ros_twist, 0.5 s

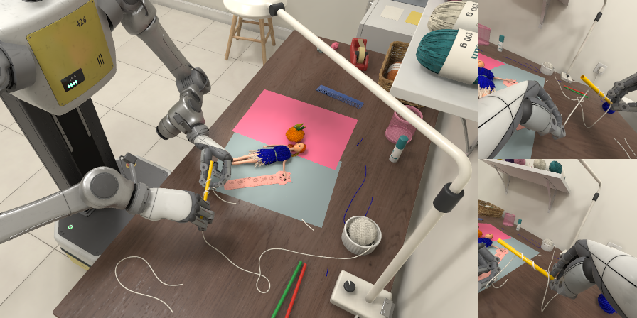R 619 -186 128, 24 34 -91, 92 23 33, 3, tips 17 41 134, 25 60 135, 6 61 135, -11 56 132. L 572 -64 58, 30 -81 -50, -94 -34 0, 0, tips 19 -46 122, 20 -56 122, 7 -48 68, -11 -47 60. Camera 904 -530 833, -31 58 -76, 88 48 0

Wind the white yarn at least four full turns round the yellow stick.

right_twist: {linear: {x: 0.000, y: 0.000, z: 0.000}, angular: {x: 0.00, y: 0.00, z: 0.00}}
right_gripper: {position: 0.000}
right_thumb: {thumb_x: 0.000, thumb_y: 0.000, thumb_z: 0.000}
right_index: {index_x: 0.000, index_y: 0.000, index_z: 0.000}
right_middle: {middle_x: 0.000, middle_y: 0.000, middle_z: 0.000}
right_ring: {ring_x: 0.000, ring_y: 0.000, ring_z: 0.000}
left_twist: {linear: {x: -0.152, y: -0.123, z: 0.110}, angular: {x: 0.00, y: 0.00, z: 0.00}}
left_gripper: {position: 0.000}
left_thumb: {thumb_x: 0.000, thumb_y: 0.000, thumb_z: 0.000}
left_index: {index_x: 0.000, index_y: 0.000, index_z: 0.000}
left_middle: {middle_x: 0.000, middle_y: 0.000, middle_z: 0.000}
left_ring: {ring_x: 0.000, ring_y: 0.000, ring_z: 0.000}
